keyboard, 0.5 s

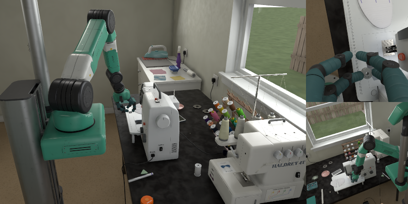R -151 626 1351, 19 92 35, 97 -22 6, 5, tips 18 -15 147, 18 6 145, -18 35 146, -18 4 137. Camera 795, 0 40 92, 100 0 0

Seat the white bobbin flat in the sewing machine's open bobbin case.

> d33 f34 w5 i5 e8 l2
